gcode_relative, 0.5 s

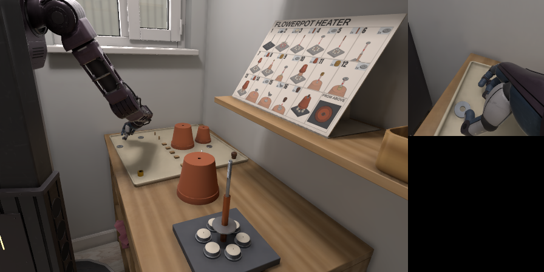R 442 -221 832, -13 48 -87, 96 27 0, 29, tips 13 11 91, 13 68 91, 5 37 62, -9 34 56, -18 33 50. Base. Camera -762 -467 1319, 92 -13 -37, -12 -99 5

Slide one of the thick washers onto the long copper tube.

G91 G1 X-2.7 Y12.6 Z-38.0 A0.0 B0.0 C0.0 S28.6
